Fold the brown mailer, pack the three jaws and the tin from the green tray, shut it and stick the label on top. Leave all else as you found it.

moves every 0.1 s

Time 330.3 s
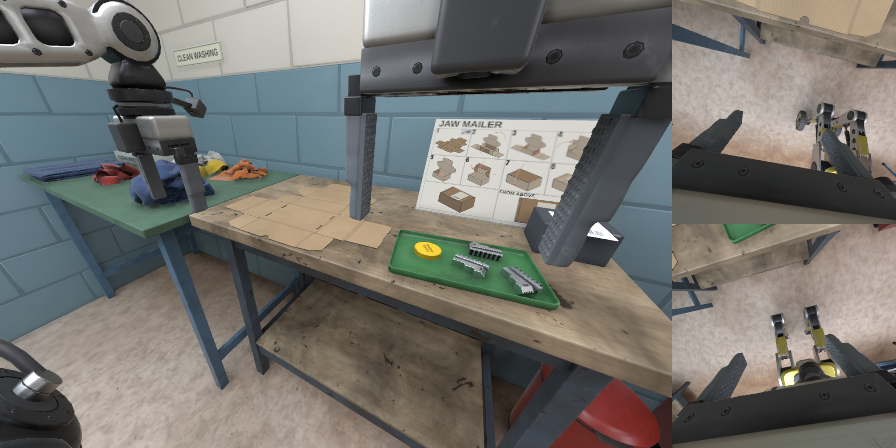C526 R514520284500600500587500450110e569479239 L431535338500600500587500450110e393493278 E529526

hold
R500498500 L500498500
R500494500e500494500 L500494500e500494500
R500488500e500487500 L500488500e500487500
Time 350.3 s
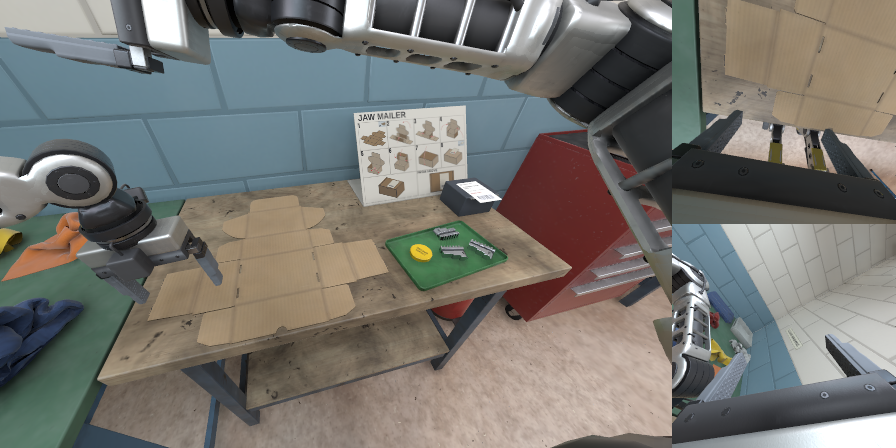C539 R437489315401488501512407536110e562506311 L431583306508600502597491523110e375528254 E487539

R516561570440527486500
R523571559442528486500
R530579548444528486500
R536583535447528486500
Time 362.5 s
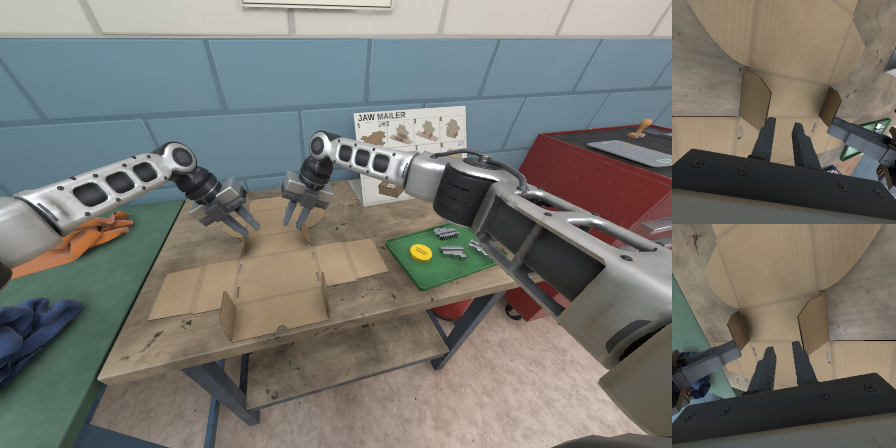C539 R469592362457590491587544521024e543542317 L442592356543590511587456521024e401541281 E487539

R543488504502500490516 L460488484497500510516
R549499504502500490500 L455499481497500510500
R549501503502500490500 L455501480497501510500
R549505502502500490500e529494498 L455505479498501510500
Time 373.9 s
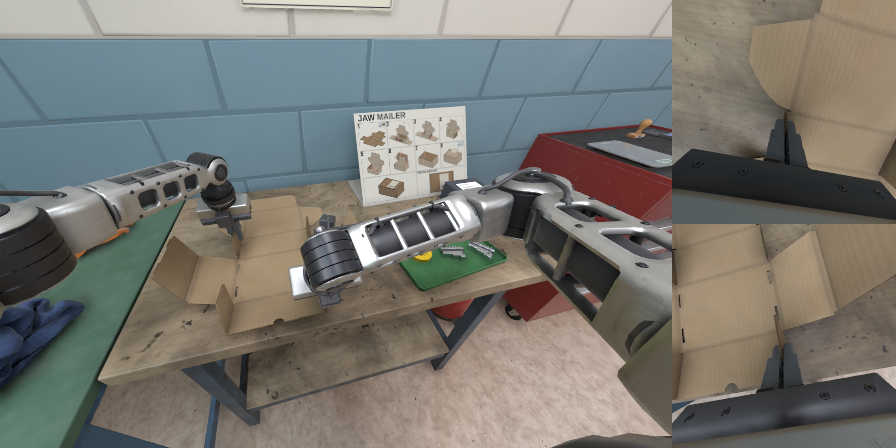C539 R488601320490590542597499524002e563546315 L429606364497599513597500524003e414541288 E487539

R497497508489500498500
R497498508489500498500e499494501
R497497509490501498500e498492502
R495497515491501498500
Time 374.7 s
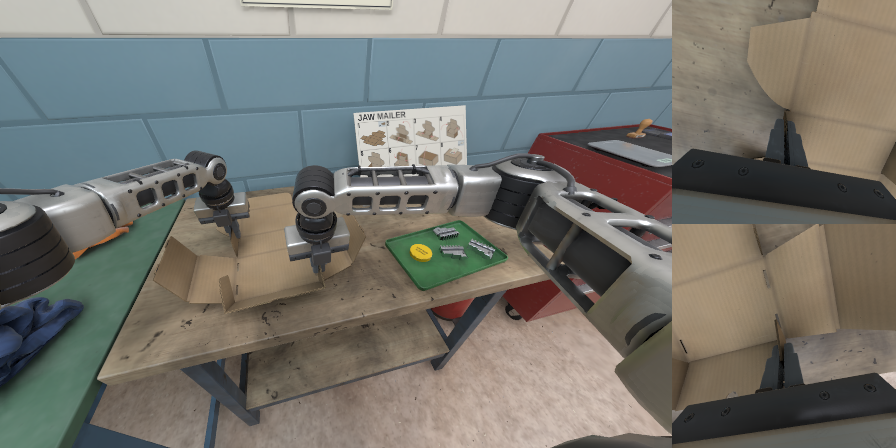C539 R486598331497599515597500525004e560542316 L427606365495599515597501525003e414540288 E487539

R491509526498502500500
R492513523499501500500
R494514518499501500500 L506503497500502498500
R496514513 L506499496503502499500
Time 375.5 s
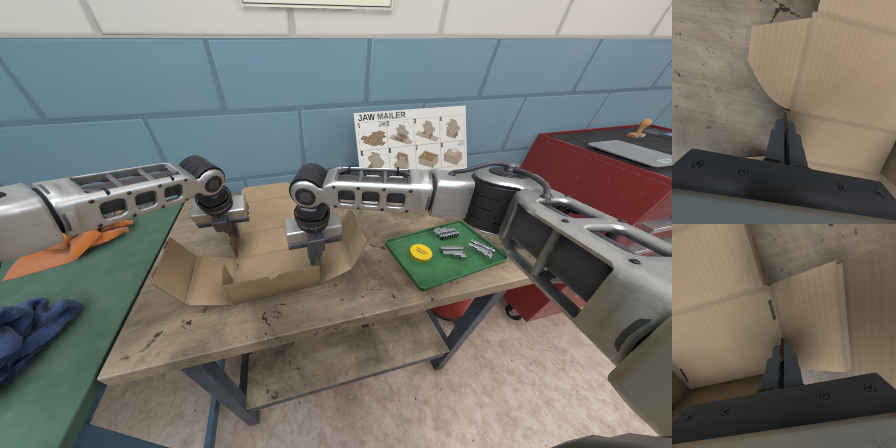C539 R484605340497600509597500524003e555545317 L428602362491594533597501525003e403536282 E487539

R499509500502501500500 L507489487517502503500
L508489484515502503500
L509490480511502502500
L511493476508502501500
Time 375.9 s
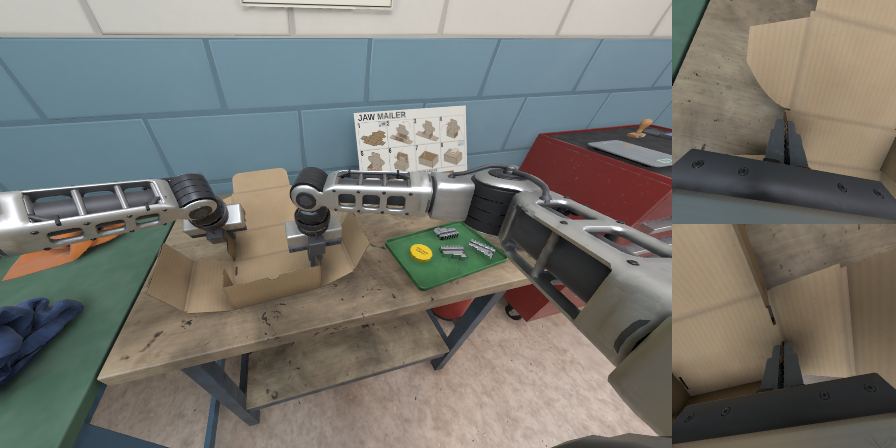C539 R484606340497600509597501524004e555546316 L429598356485584552597501526003e392533275 E487539

L514495474506503500500
L515499474505503499506
R498502503502501500506 L514503475504504499500e490500490
L513507475505504500500e493502493
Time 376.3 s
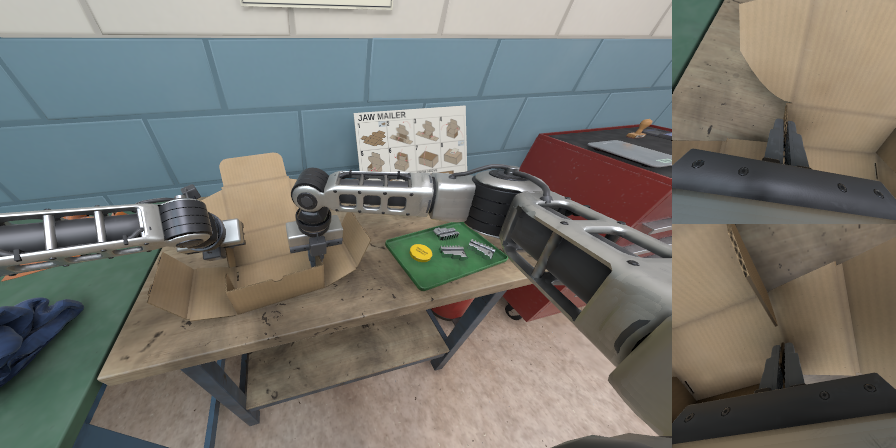C539 R484606340497600509597501525005e555546316 L431597347484579559597501526004e387533270 E487539

R497501502 L513509477507503501500
L512514478507503501500
L511519480506503501500
L509521486502503500500
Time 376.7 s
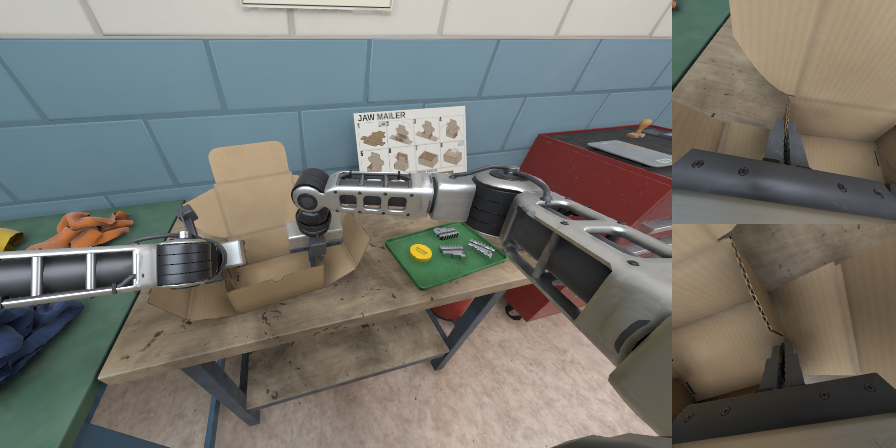C539 R484606340497599510597501525005e555546317 L433598340481568570597500526004e385537268 E487539

L507521493
hold
hold
hold
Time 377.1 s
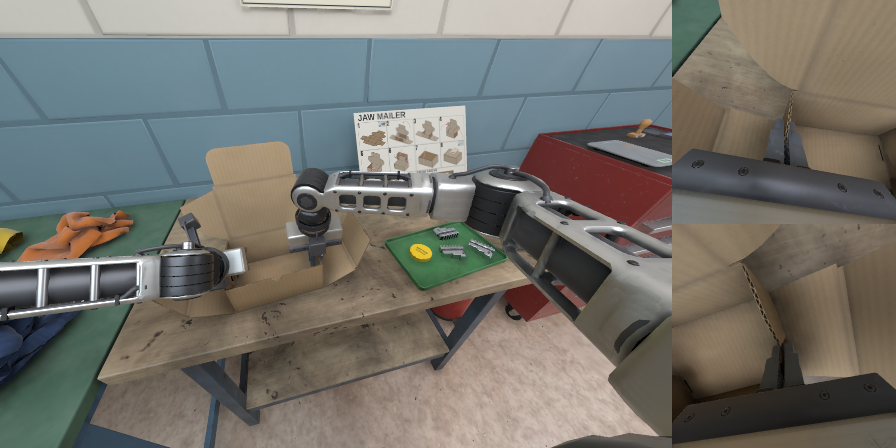C539 R484606340497599510597501524004e555546317 L434601339482568571597500525003e385539268 E487539

hold
L502509497500499500506
L502510495503497501500
L502511494504495501500
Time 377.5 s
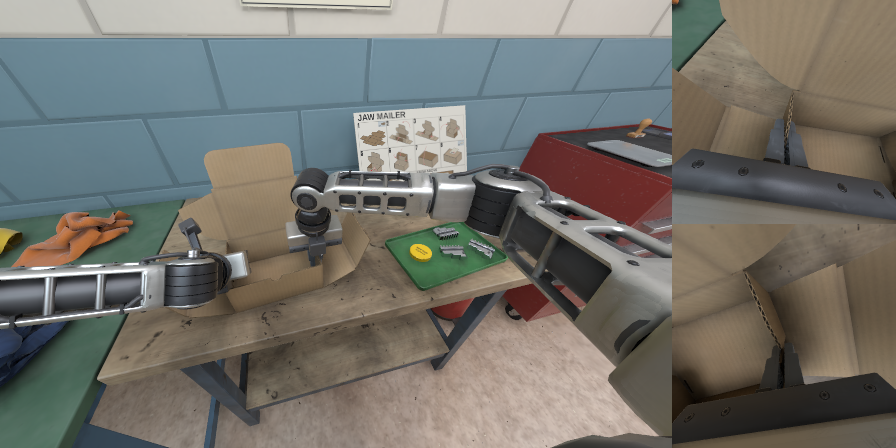C539 R484606340497599510597501524004e555546317 L434601338480565573596500527003e385540268 E487539

L501511494503495501500
hold
R498501500500501499526
R498498499
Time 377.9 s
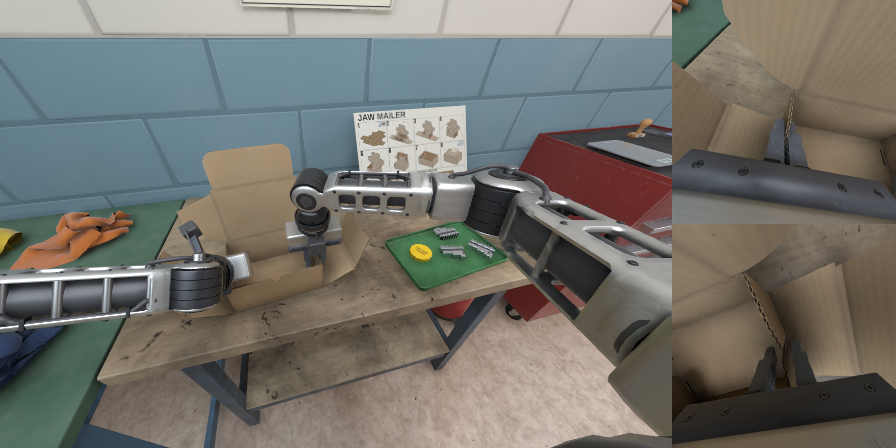C539 R483606340497599510597501524022e555546317 L434602337476564573595499531003e386542269 E487539

R499492500501501500500
R501474499502501506500
R504457500504502512500e528482499
R508450507504502515500
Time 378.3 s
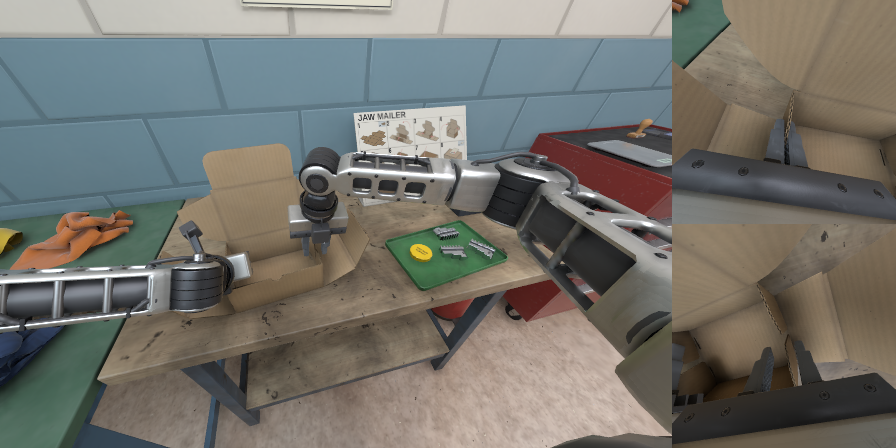C539 R484593340486598515597511522030e561542316 L435602337476564573595499531003e386542269 E487539

R513454515504502516500
R522463522504501516500
R531472525504501516500
R539485525504502516500
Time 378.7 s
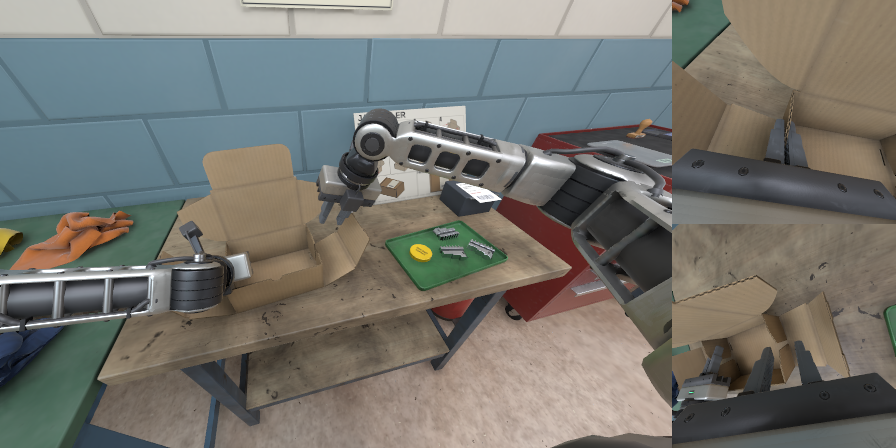C539 R493579348466592520593529522030e578539312 L435602337476564573595499531003e386542269 E487539

R544495524504502515536
R547500523504502515500
R545503522504501515500
R536513519504501516500e533508470
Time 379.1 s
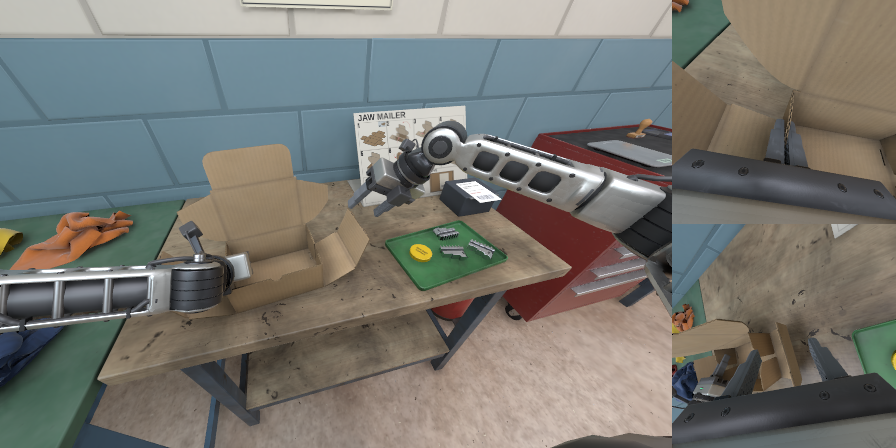C539 R514579358445579527583551522066e597543299 L435602337476564573595499531003e386542269 E487539

R525525515505502516500
R511536510505502515500
R500540505504502513500
R496530502502501509500
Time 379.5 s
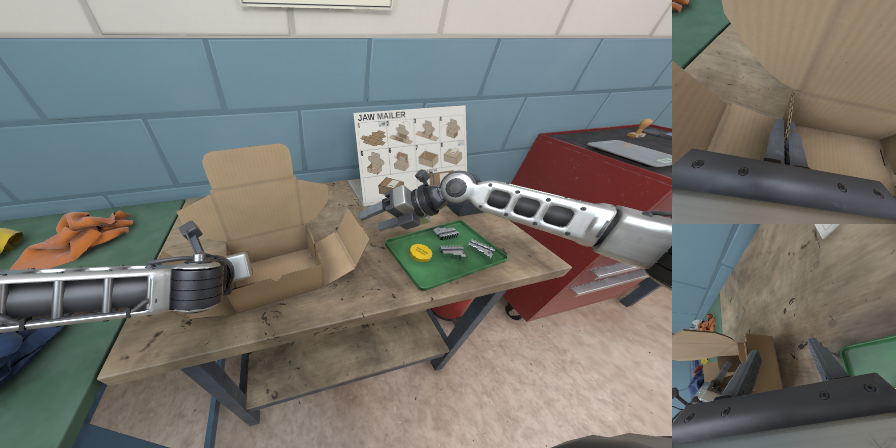C539 R518593361431564533572565524066e604550290 L435602337476564573595499531003e386542269 E487539

R497515501501501504500
R499504501
R499501500500500500500
R500501500
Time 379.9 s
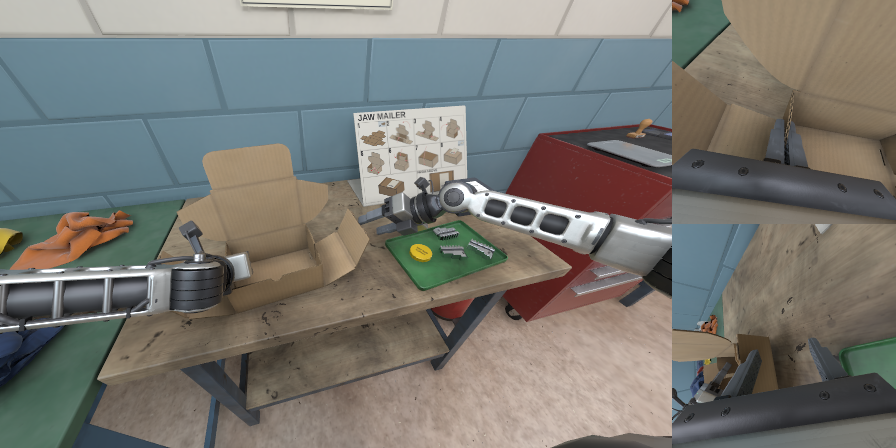C539 R518595362430562534571567524066e604552290 L435602337476564573595499531003e386542269 E487539

R500501500
R497500499
R484496495
R470492491500499500504
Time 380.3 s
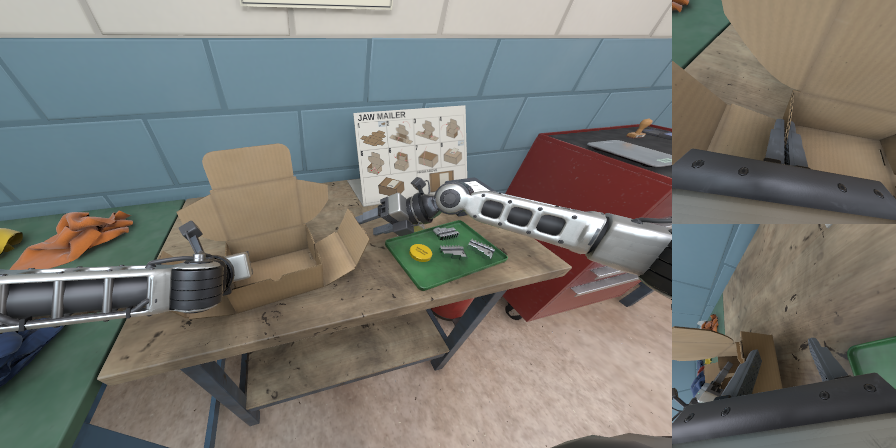C539 R515595361430562534571567524066e604552290 L435602337476564573595499531003e386542269 E487539

R462489489
R461490489500499500505
R461490489500499500500e483499516
R462491488500499500505
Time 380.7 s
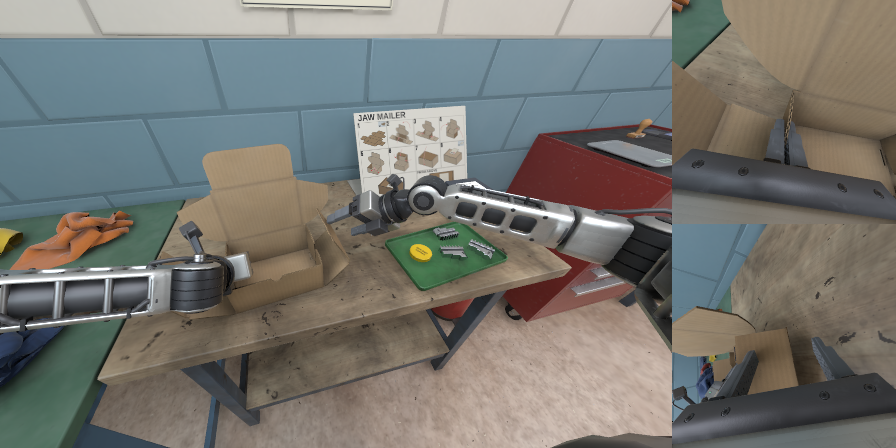C539 R497590355429562533570567525080e597553297 L435602337476564573595499532003e386542269 E487539

R462494487
R461498486
R462502487500500498500
R466506488501500496496
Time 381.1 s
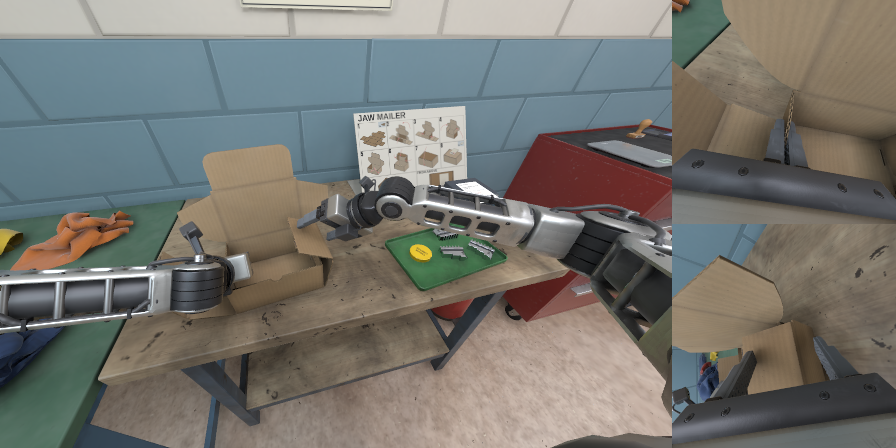C539 R483589351429563533571566526080e588555303 L435602337476564573595499532003e386542269 E487539

R477508492502500493500
R488509496503500490495
R493508498504499489500
R494509498504499489495e484495509
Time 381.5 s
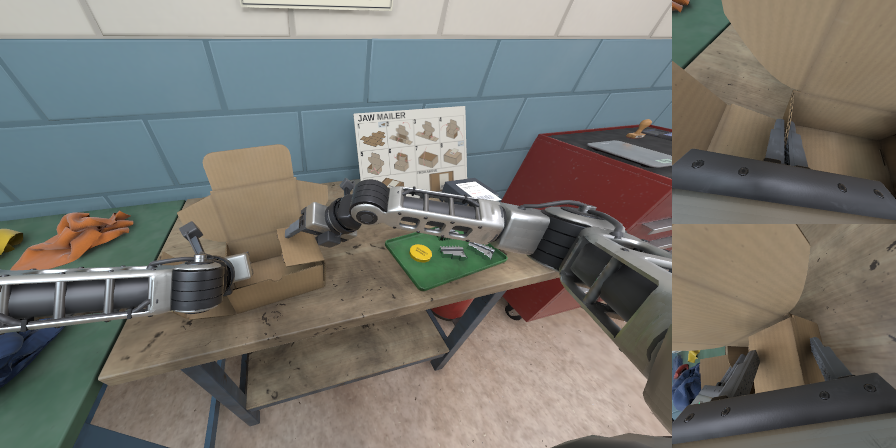C539 R476592348438570536578555529071e579556307 L435602337476564573595500532003e386542269 E487539

R496509499504500488500e485494509
R498510500504500488496
R499511500504500488500
R499512500504500488496
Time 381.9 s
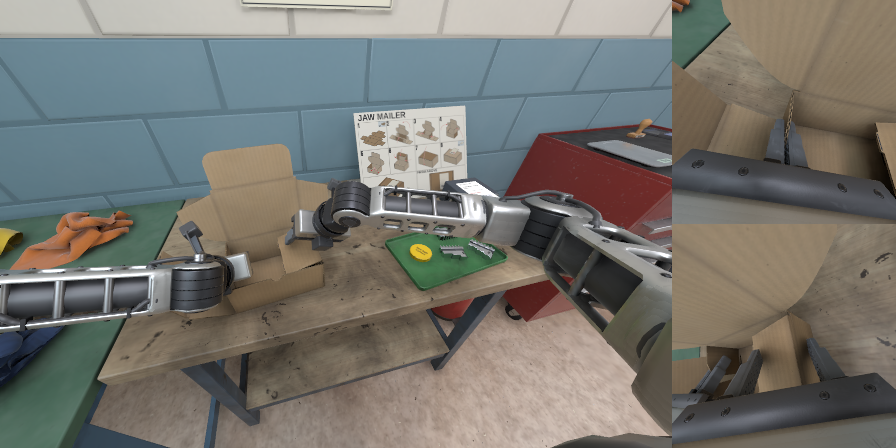C539 R476595348453578542588536532059e573554311 L434602337476564573595500532003e386542269 E487539

R501511501504500488500
R501511501503499489490
R502510502503500489494
R501511501504500489495
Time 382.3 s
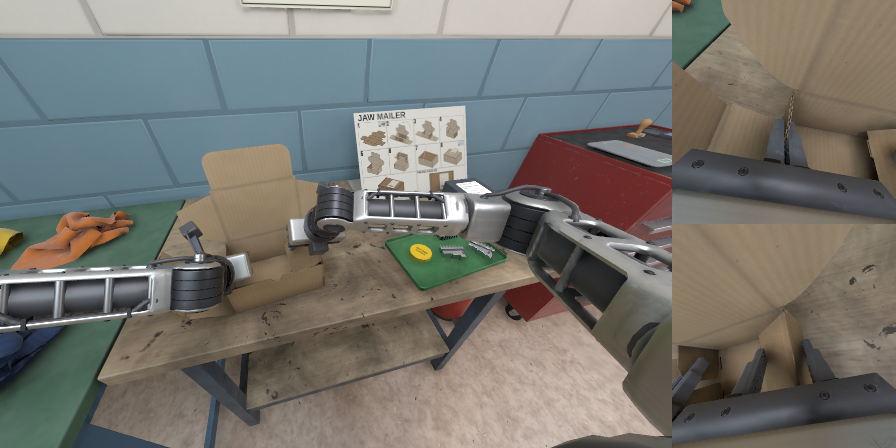C539 R476599348466582546592519533049e567553313 L434602337476564573595500532003e386542269 E487539

R504512502505500486497
R507511504505500484482
R509508504505500483500e483492505
R511506505506500484477e485492504
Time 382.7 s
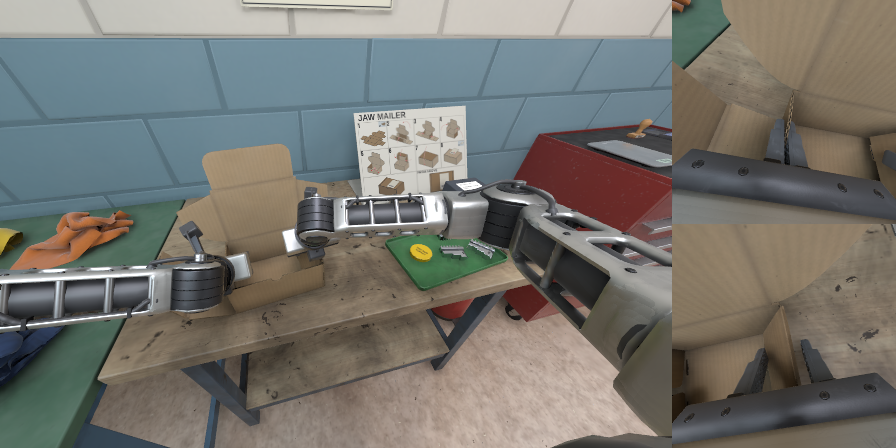C539 R479603349485584553594495534046e560551315 L435602337476564573595500532003e386542269 E487539

R510504505506500485500e486494503
R510503505505501486500e488496502 L500510496501500501500
R506501504503501491492e490495502
Re497497501
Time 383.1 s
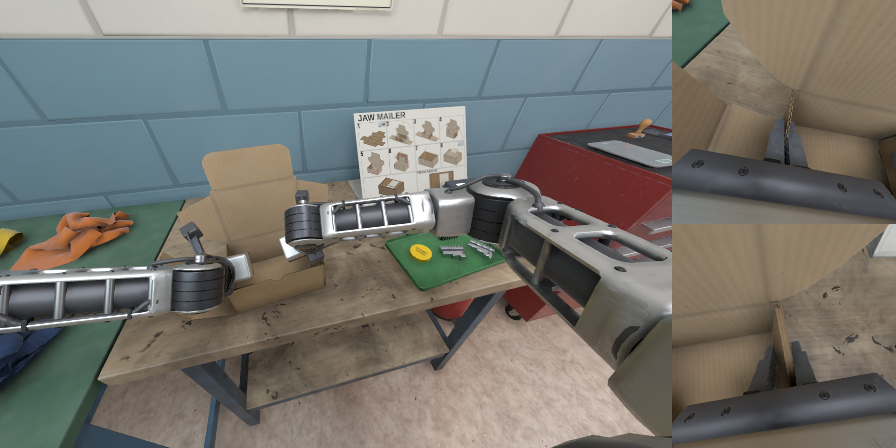C539 R481603350496582557592480534022e555549316 L435602337476564573595499532003e386542269 E487539

hold
hold
hold
R502502502500500498508
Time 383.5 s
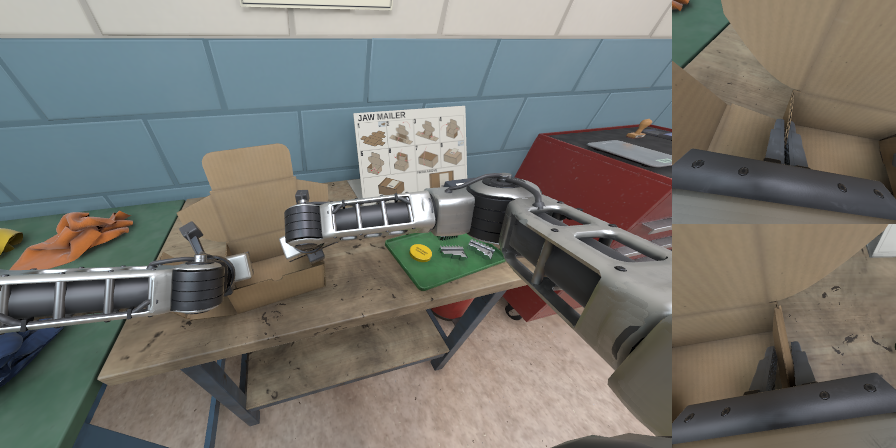C539 R482603350497582557592480534021e555549316 L435602337476564573595499532003e386542269 E487539

hold
hold
R501501502500501499500
R501503502
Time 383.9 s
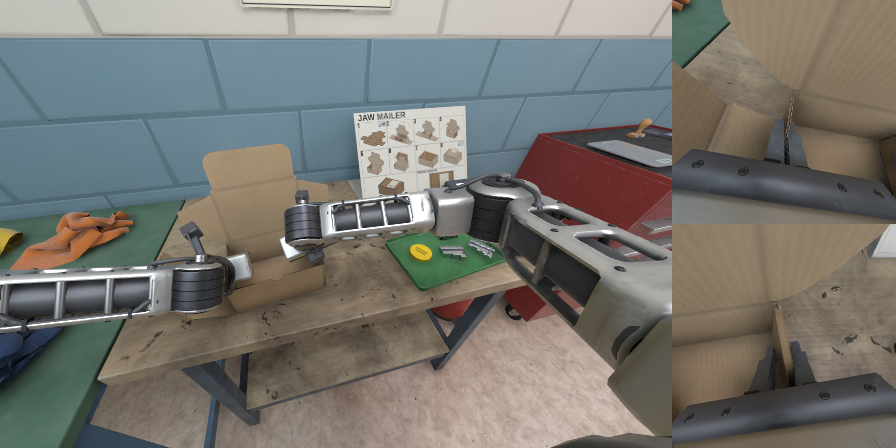C539 R482603350497582557592480534021e555549316 L435602337476564573595499532003e386542269 E487539

R501507502
R501511502
R501514502
R501517501
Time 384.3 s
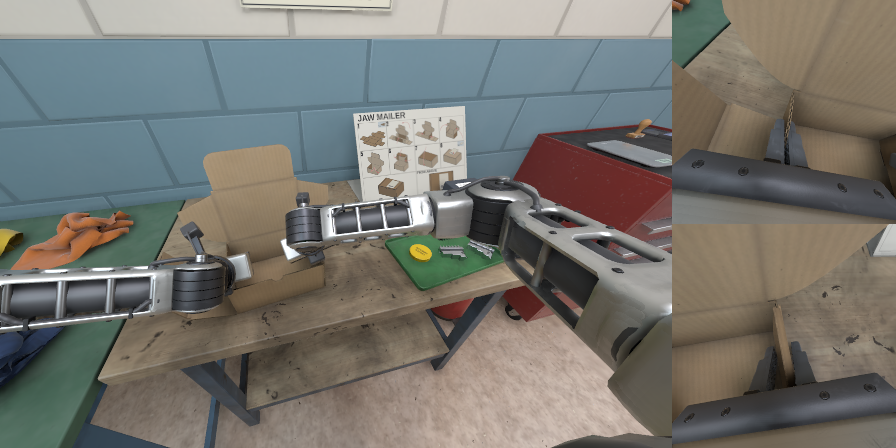C539 R482605350497582558592480534021e555550316 L435602337476564573595499532003e386542270 E487539

R500517500
R500519500
R500521500
R499522501
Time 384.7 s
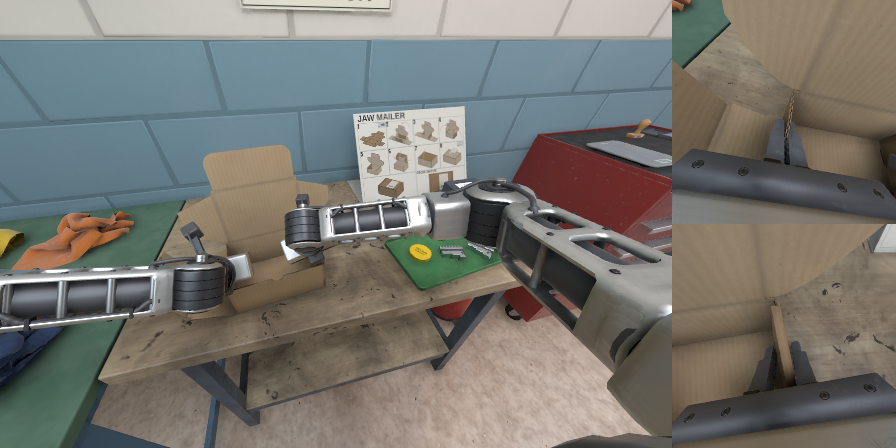C539 R482606351498582557592479533022e554550316 L435602337475564573595499532003e386542270 E487539

R499521501
R499520501501499500508
hold
hold
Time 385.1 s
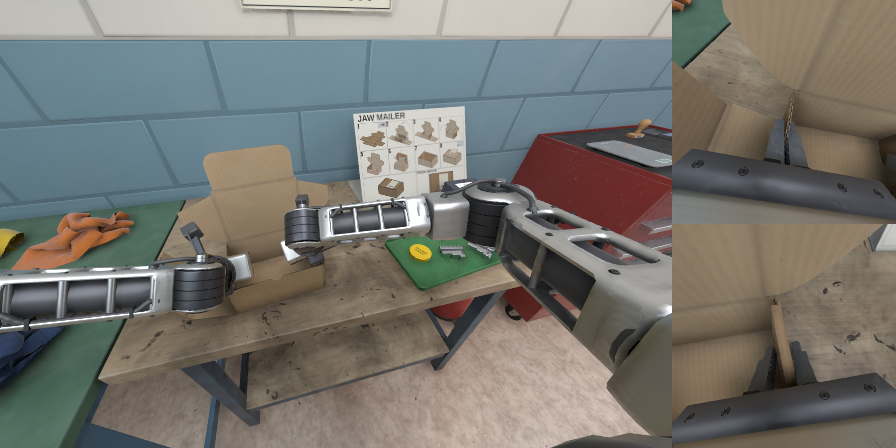C539 R482606351499583556592479533023e554551316 L435602337475564573595499532003e386542270 E487539

hold
hold
hold
R499517501 L499508498501501501519
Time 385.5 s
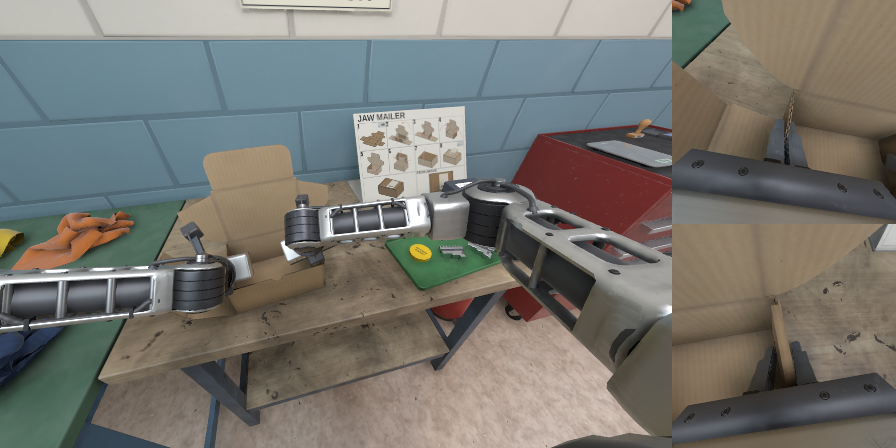C539 R482606350499583556592479533023e554551316 L435602337475564573595499532004e386542270 E487539

R499516501 L499503498
R499515501 L500484496e497490498
L500463494502500500500e492480494
R499515501502500501500 L496452489502501495500e484475482
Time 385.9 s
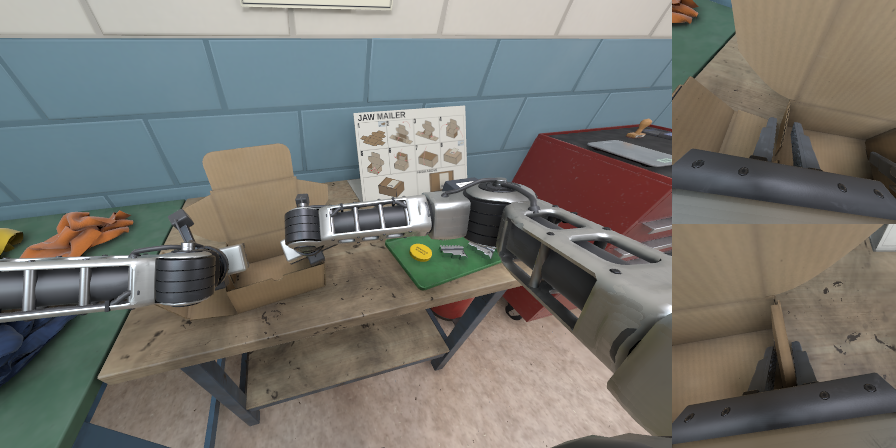C539 R482606350498583556592479534023e554550316 L435591334476564574595498532022e385537268 E487539

L489457482500501490500
L478468479499502485500
L467481479499502482500
L457492483499502482500
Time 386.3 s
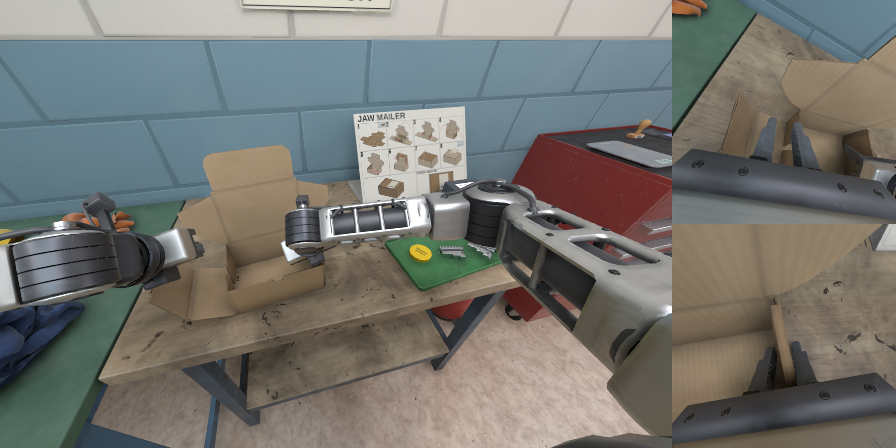C539 R482607350498583556592479534023e554551316 L424580325493568573593478530022e372532248 E487539

L452498487499503482540
L449501489499503482500
L450502490499502481500
L460511493499502481500
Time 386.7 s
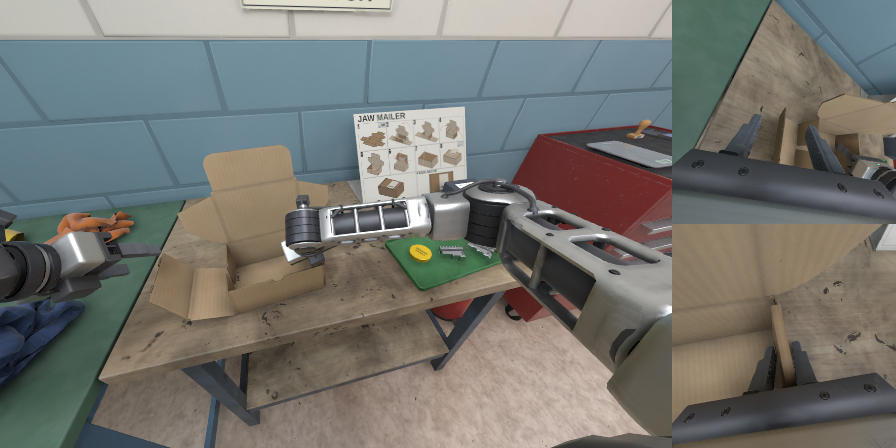C539 R482607350498583556592479534023e554551316 L406579321512568572586457527062e366533218 E487539

L472523497499502481500
L487536501499502482500
L498541505499502484500
L502531505499501490500
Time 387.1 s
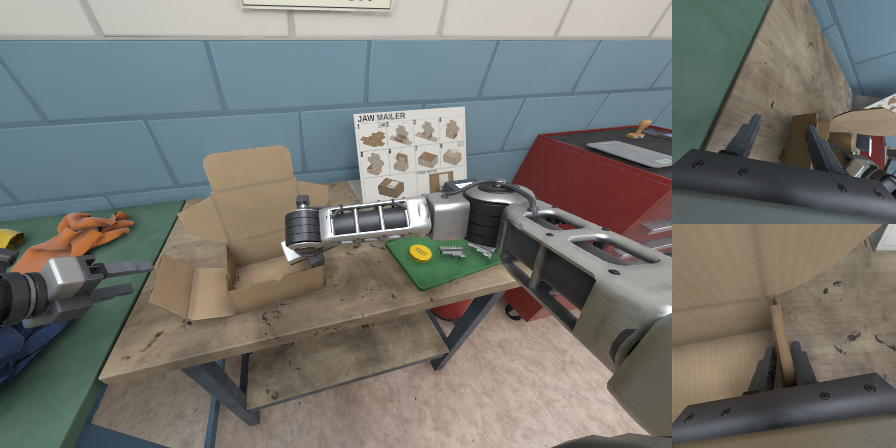C539 R482607350498583556592479534023e554551316 L399594320532563570571435525062e366535215 E487539

L501517503500500495500
hold
hold
L500501502
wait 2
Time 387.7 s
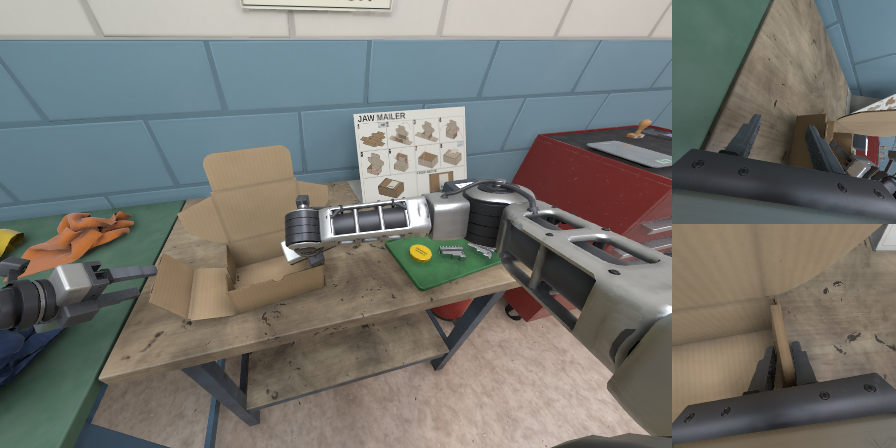C539 R482607350498583556592479533023e554551316 L399596321534562571570433525062e366536216 E487539

hold
L499502502
L499503503
hold
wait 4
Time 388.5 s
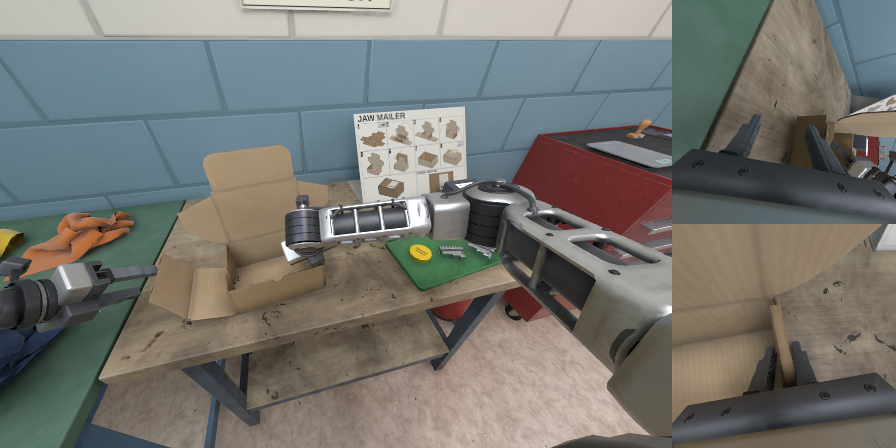C539 R482607350498583556592479533023e554551316 L399596321534562571570433525062e366536217 E487539

hold
hold
hold
hold
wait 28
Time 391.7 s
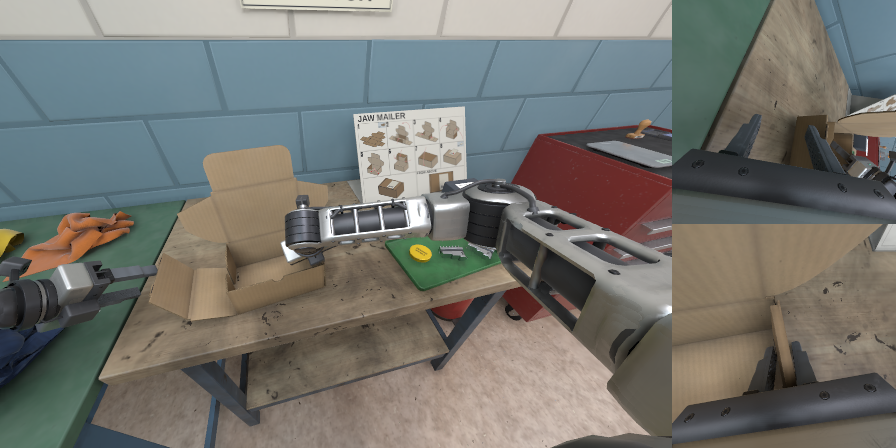C539 R482607350498583556592479533023e554551316 L399596321534562571570433525062e366536217 E487539

hold
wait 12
L502501502
L515497506
L530492511500500500506e499496517
